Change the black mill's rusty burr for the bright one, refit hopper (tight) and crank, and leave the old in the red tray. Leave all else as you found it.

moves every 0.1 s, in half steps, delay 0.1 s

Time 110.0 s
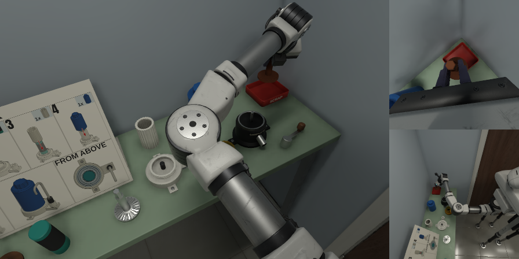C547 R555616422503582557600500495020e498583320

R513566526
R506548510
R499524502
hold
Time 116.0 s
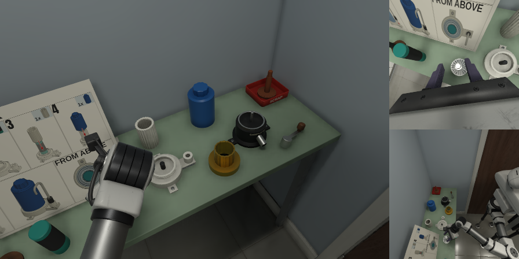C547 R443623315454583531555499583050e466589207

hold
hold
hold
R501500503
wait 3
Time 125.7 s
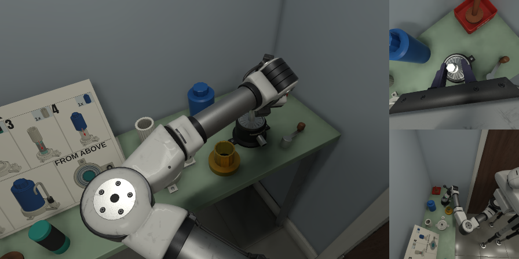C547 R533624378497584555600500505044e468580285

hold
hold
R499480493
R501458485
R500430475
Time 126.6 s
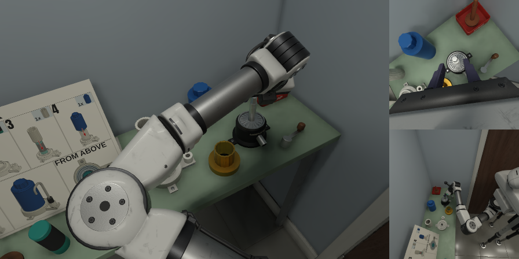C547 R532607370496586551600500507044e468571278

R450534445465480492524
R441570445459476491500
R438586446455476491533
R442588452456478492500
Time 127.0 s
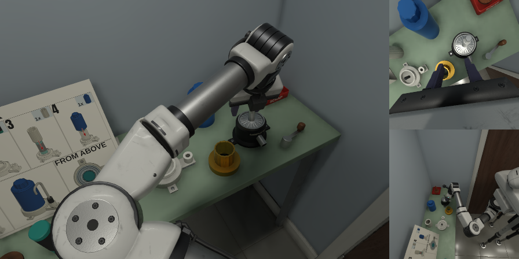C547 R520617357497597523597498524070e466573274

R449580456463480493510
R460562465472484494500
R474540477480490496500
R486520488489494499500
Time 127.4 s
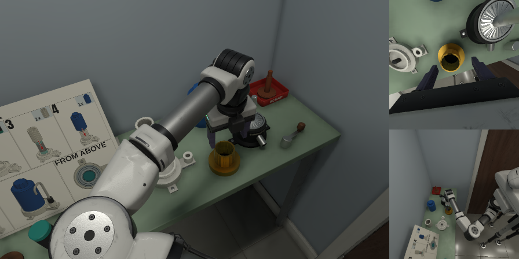C547 R512630350500600503594499534080e464578272

hold
hold
hold
hold
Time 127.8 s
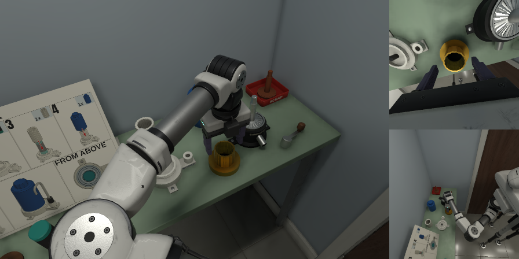C547 R511631349500600500593500536080e464579272

hold
R502500501
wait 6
R499516502500500500497
R499532502
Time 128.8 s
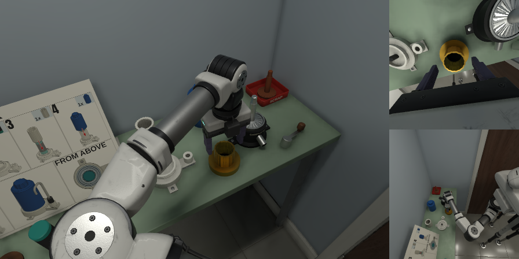C547 R511631349500600500593500536080e464579273

R500548500e494530503
R500552500
R500546500500500500497
R500534500
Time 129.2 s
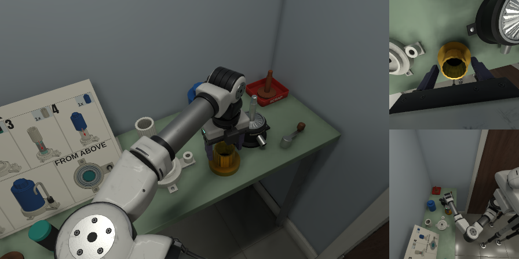C547 R511641349500600500593500536074e462584273

R501518498
hold
hold
R500498500500500500460
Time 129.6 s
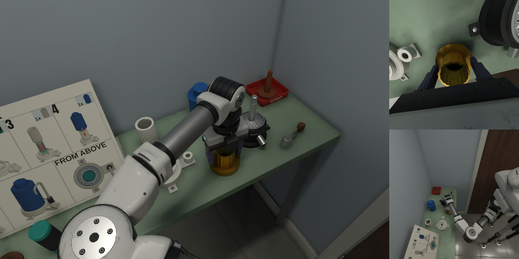C547 R511644349500600500593500536074e462585273

R500500500500500500460
R499500502500500500460
R499500502500500500490
R500500500500500500490
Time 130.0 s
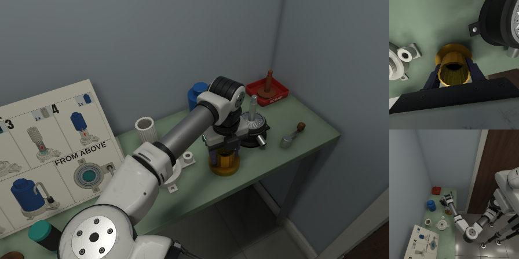C547 R511644349500600500593500536057e462585273

R500500500500500500490
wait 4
R500478500
R500452500
R500420500
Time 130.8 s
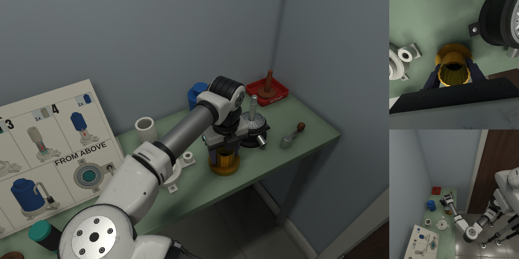C547 R511642349500600500593500536057e463583273

R504400502500496500500
R509386509500484500500
R517386519500470500500
R528400529500452500500
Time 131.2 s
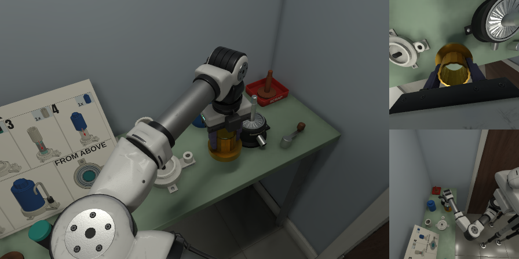C547 R512621351500600500590500543057e467572275

R534418537500438500500
R536436542500430500500e541454543
R536450542500428500500e534482550
R536462542501428498500e533488548
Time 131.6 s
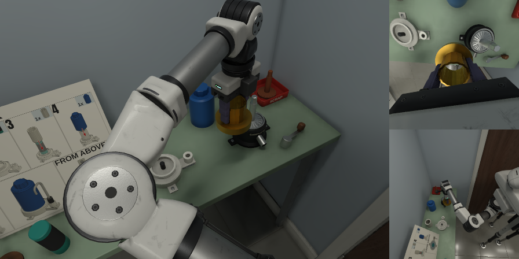C547 R519605358500600499563501578057e475562283

R536468542500428500500e533492548
R536474542500428500500e532498550
R539484542500430500500
R536498542500430500500e532500542
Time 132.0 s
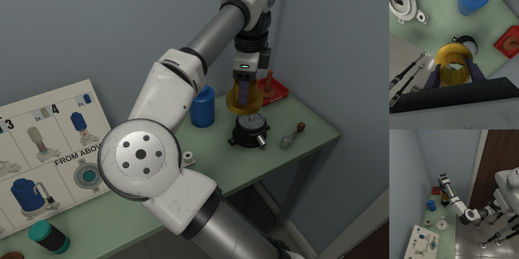C547 R526599367500600499517501599057e482561293

R535512540500432500500e527512542
R528546531500444500500e513526534
R519576524500460500500
R509592512500478500500
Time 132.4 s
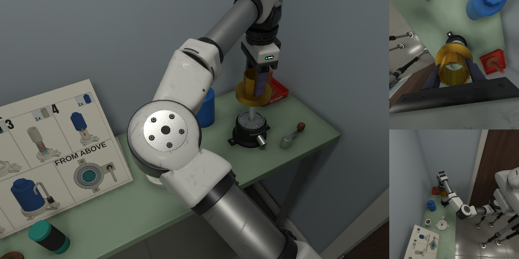C547 R533605375500600499474501596057e485565301

R504592505
R500572500
R498550499
R501524498
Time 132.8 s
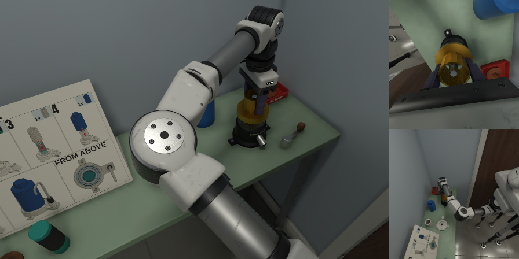C547 R533623376500600499468501595057e483571302

hold
hold
hold
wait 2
R500502500
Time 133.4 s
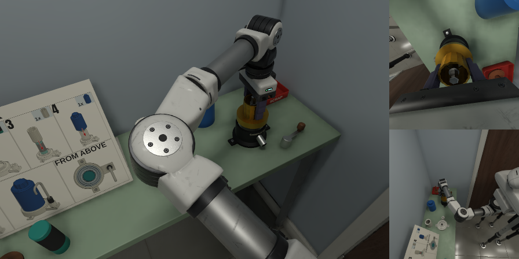C547 R534624376500600499468501595057e482571302

R498506499
R498510499
R500510500
R500510500
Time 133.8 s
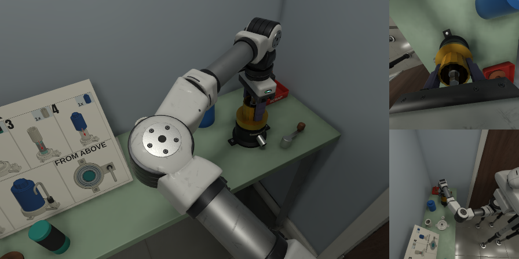C547 R533626376500600499468501595057e482572302

R500508500
R500504500
hold
hold
R500504500500516500500
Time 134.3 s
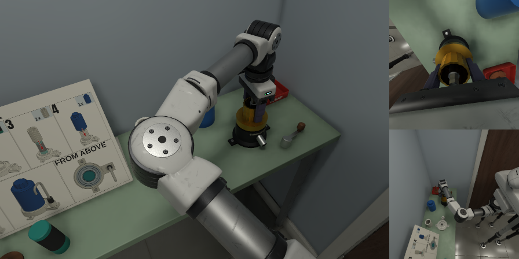C547 R533627376500600499468501595057e482573302

R500504500500534500500
R500504500500554500500
R500504500500570500500
R502504501500588500500
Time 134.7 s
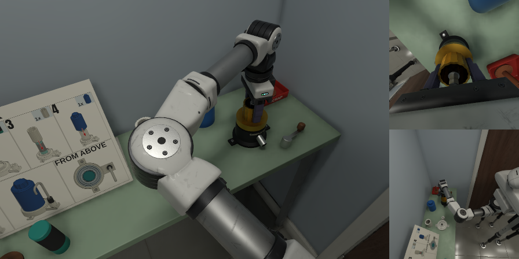C547 R533627376500600499495501600057e482575302

R502504501500602500500
R502504501500608500500e494530506
R500504500500610500500
R500504500500610500500
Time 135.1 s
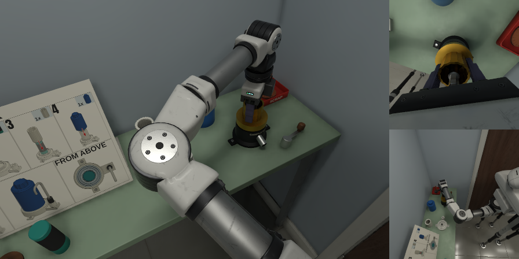C547 R533627376500600499561501579057e481579304

R500504500500610500500
R500504500500610500500
R500504500500610500500
R500504500500608500500
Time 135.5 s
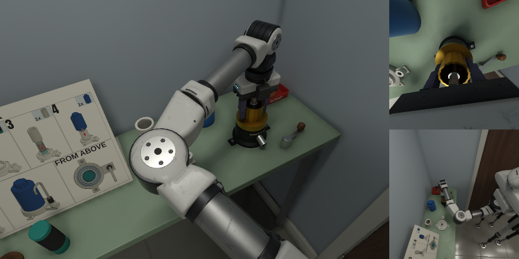C547 R533627376500600500599500514057e480583304

R500504500502608501500
R500504500502610501500
R500504500502610501500e499494497
R500504500500610500500
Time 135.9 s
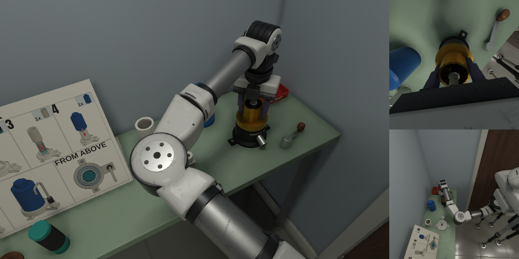C547 R533627376500600500581500442057e480584304

R500504500502610501500
R500504500502610501500
R500504500502610501500
R500504500502610501500e501488498
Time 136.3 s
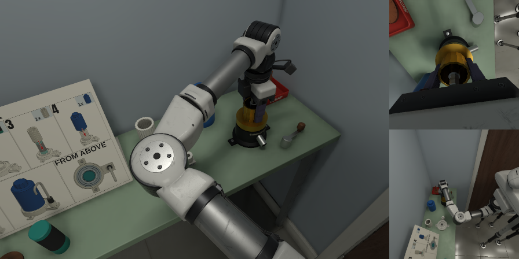C547 R533627376500600500508500400057e480586305

R500504500502610501500
R499504502502608501500
R499502502502608501500
R499502502502608501500
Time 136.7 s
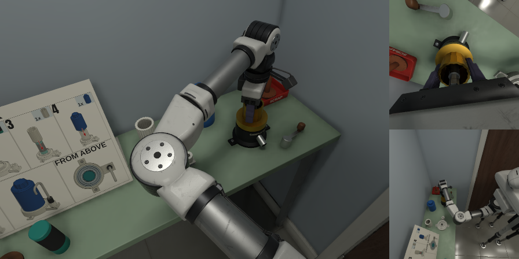C547 R533627376500600499436500423057e480586305

R499502502503610499500e497496496
R499502502503610499500e496486491
R499502502503608499500
R499502502503608499500
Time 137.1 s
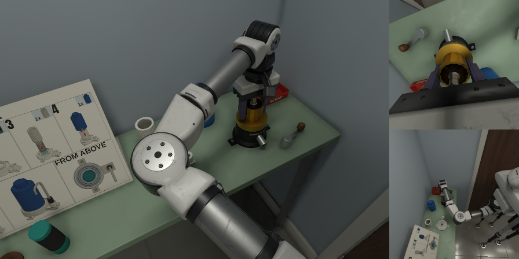C547 R533628376500600499401500490057e480585305

R501504503503600499513
R501504503501566498500
hold
R499504502501504498500
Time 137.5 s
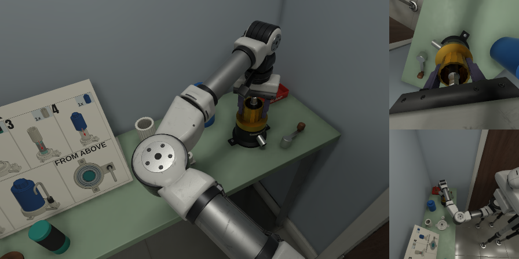C547 R533628376500600499407500537063e480587305

hold
hold
hold
hold
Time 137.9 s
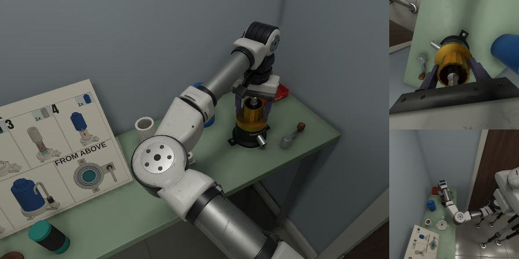C547 R533628376501600500407501537070e480587305

R501500498500454500500
R501500498500408500500
R500500500500386500500
R500500500500384500500
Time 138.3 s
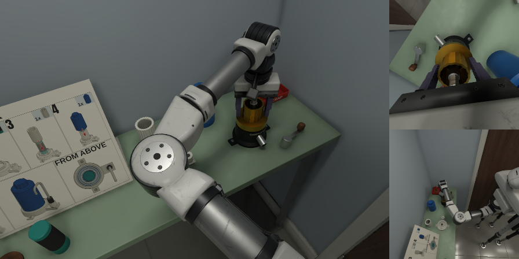C547 R533628376500600500401500487070e480585304

R500500500500382500500
R500500500501384498500
R500500500501384498500
R500500500498384499500
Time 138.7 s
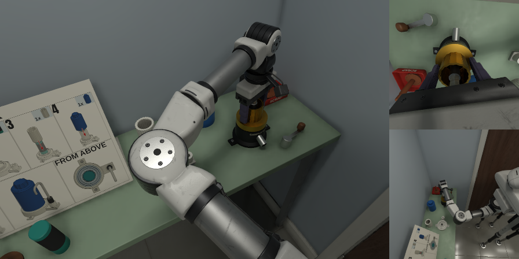C547 R533628376500600501443501418070e480581303

R500500500498384499500
R500500500500384500500
R500500500500382500500
R500498500501382498500
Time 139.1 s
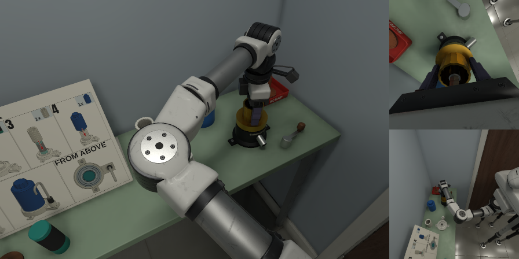C547 R533628376499600500532500405070e481576302

R500500500501384498500
R500500500500384500500
R500500500500384500500e503494499
R500498500500384500500
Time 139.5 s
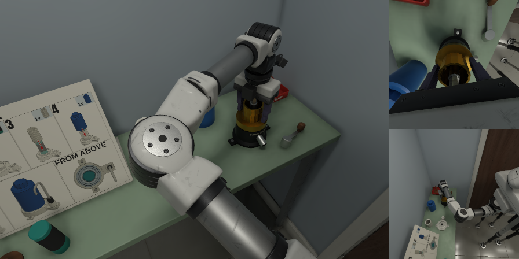C547 R533628376499600500591501459070e482572302

R498500499501384498500e501492498
R500500500500384500500e499504502
R501502498500384500500
R500502500498382499500e504492500
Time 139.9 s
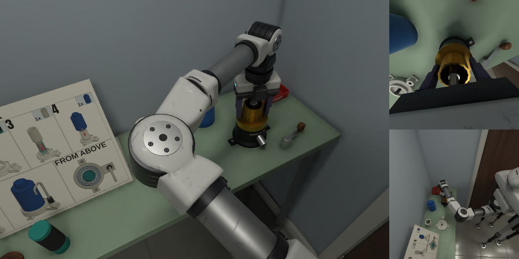C547 R533628376499600500595501530070e482571302

R500498500501382498500e498502499
R500500500501390498460e496508500
R500500500500428500460
R500500500500470500460
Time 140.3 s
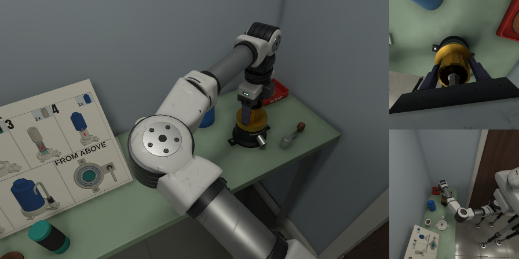C547 R533628376500600500551500586070e482571301

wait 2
R499500502500500500460
R499500502500500500490
R499500502500500500490
R500500500500500500490
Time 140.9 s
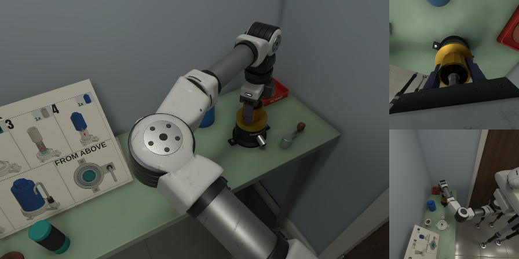C547 R533628376500600500550500587058e482571301

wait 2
R499500502500546500500
R499500502500592500500
R499500502500616500500
R499500502500618500500
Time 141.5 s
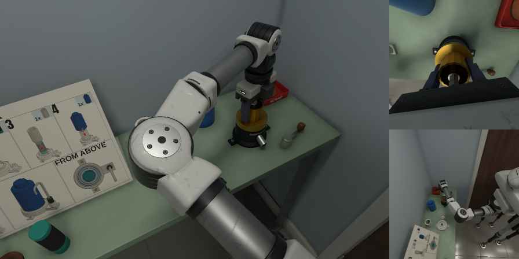C547 R533628375500600499586500551058e481574302

R499500502502618501500
R499500502502618501500
R499500502502618501500
R499500502502618501500
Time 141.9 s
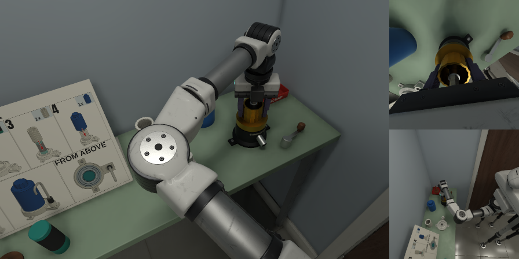C547 R533628375500600500592500461058e480579303

R499500502502616501500e498528508
R499500502502616501500
R501500503502616501500
R501500503502618501500
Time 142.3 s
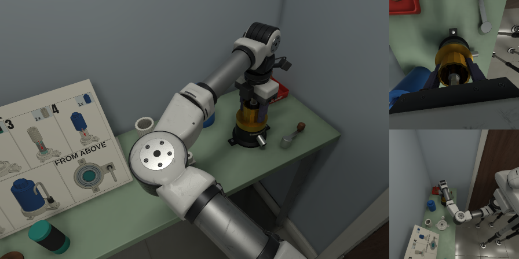C547 R533628376500600500533500406058e480584304

R501500503502618501500
R501500503502616501500
R501500503502616501500e499494497
R502500501503618499500e501488498
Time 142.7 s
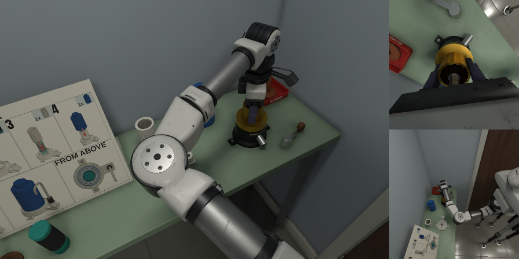C547 R533628376500600499453499412058e480586305

R502500501503618499500
R502500501503616499500
R502500501503616499500
R502500501503616499500e499492497
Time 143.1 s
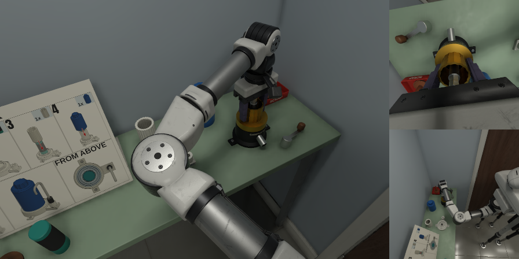C547 R533628376500600499406500466058e480587305

R502500501503618499500
R502500501501610498512
R500500500501570498500
R500500500501528498500
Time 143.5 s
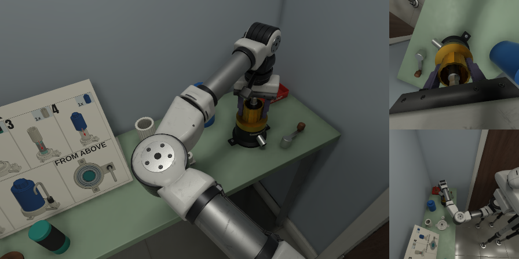C547 R533628376500600500407500537070e480586305

hold
hold
hold
R500500500500454500500e503484499
R500500500500408500500
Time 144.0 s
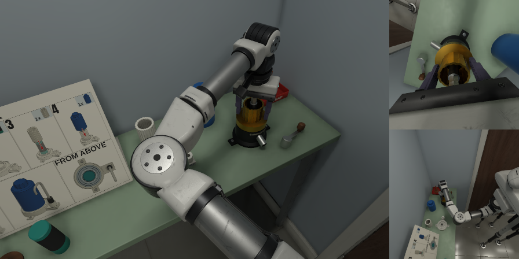C547 R533629376501600500404500528070e480586305

R500498500500384500500
R500500500498384499500
R500500500499384497500
R498500499500384500500
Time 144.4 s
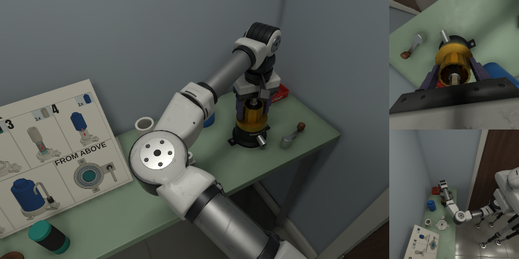C547 R534628376501600500414500448070e480581304

R498500499500384500500
R500500500500384500500
R500500500500384500500
R500498500501384498500
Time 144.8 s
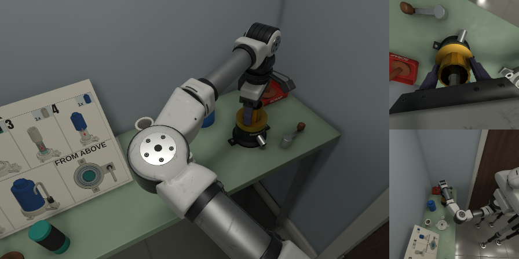C547 R533628376500600500470500405070e481577303

R500500500501382498500
R500500500500382500500
R503500499498384499500
R500500500501384498500e502496501
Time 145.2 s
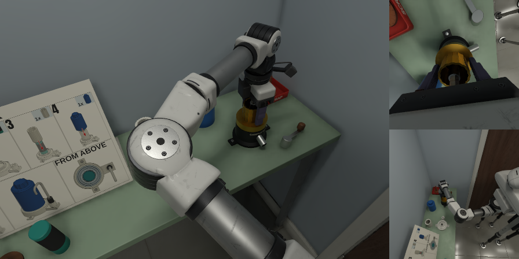C547 R533628376499600500550501414070e482571302

R500500500501384498500
R498500499500384500500e503494499
R500498500500384500500e501504503
R500500500500384500500
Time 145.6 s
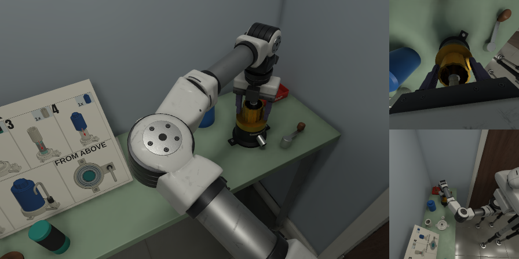C547 R533628376499600500598501478070e482571301

R500502500499384497500e500498500
R500500500500384500500e499506502
R500500500500382500500
R500500500500390500460
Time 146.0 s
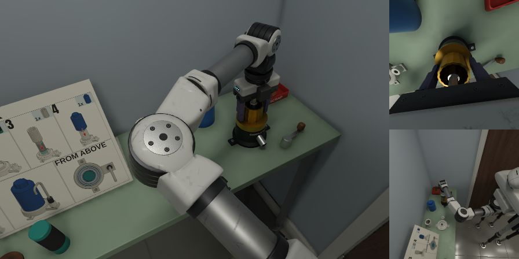C547 R533628376499600500582501557070e482571302

R500498500500428500460
R500500500500470500460
R500502500500494500460
R500502500500500500460
